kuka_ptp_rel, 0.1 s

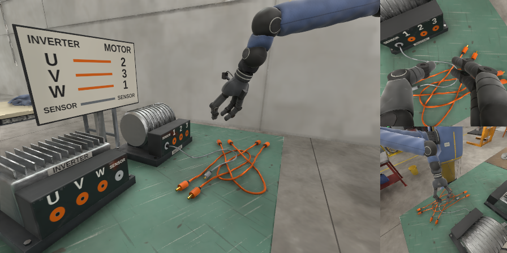R joints 124 51 -124 118 -65 -14 -105, 808 -339 199, 51 -7 -86, -20 -98 -4, 35, tips 0 -30 176, 15 27 178, -15 27 178. Torso joints 618. Base. Camera 360 299 389, 67 -68 -30, -71 -70 1

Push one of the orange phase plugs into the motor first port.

PTP_REL {A1 -0.96, A2 -0.18, A3 -0.16, A4 -4.38, A5 -0.29, A6 4.21, A7 0.42}
GRIP(38.3)
SET_torso({t1 0.9})
